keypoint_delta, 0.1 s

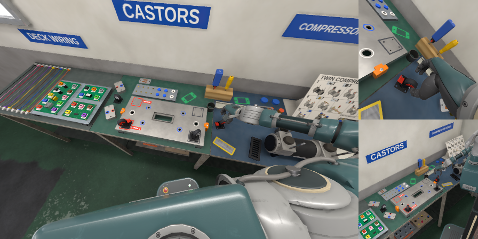R 274 620 358, 0 100 0, -14 0 99, 48, tips 15 15 124, 24 78 126, 7 78 125, -10 40 66, -21 40 59. Base. Head -10 60. Camera 719, 0 87 49, 100 0 0

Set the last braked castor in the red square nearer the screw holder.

R500503501498500503500501494t500500500i500500499m500500500r500500500l499500499 B500500500 E501500
